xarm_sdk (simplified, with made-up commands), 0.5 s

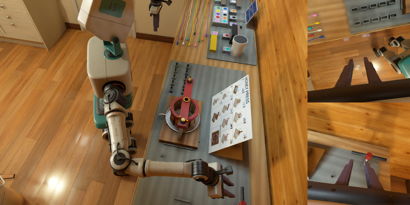R 501 -699 209, 62 -19 -76, -30 -95 0, 36. L 361 361 317, 1 1 -100, -43 -90 -1, 34. Base. Camera 131 -867 1178, 10 58 -81, 99 -17 0
right.set_servo_cartesian([501.3, -698.7, 208.7, -179.8, -40.6, -17.4])
right.set_gripper_position(242)
left.set_servo_cartesian([360.9, 360.9, 317.1, -179.5, -0.1, -25.2])
left.set_gripper_position(225)
base.move(0.0, 0.0, 0.0)

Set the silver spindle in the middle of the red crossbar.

right.set_servo_cartesian([519.8, -743.1, 146.2, -180.6, -42.0, -21.5])
left.set_servo_cartesian([360.8, 361.0, 317.2, -179.5, -0.1, -25.2])
